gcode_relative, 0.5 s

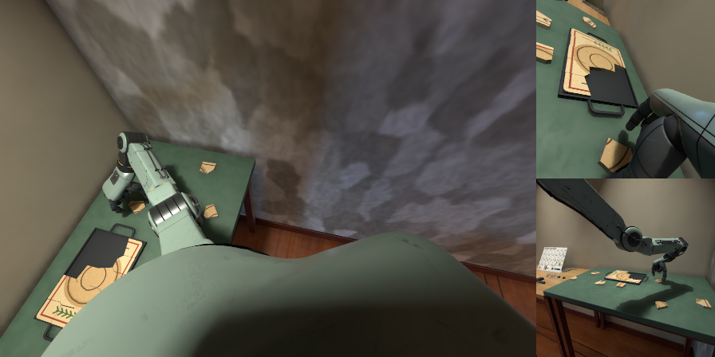R 702 111 51, 0 0 -100, -2 100 0, 52, tips 19 7 149, 19 105 150, 8 53 89, -14 48 79. Base. Camera 84 -43 849, 41 -33 -85, -62 -78 0

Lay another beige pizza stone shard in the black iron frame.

G91 G1 X-1.0 Y-0.5 Z-25.8 A0.0 B0.0 C0.0 S43.7
M100 (thumb) 0.0 7.4 0.0
M100 (index) 0.0 -7.2 0.0
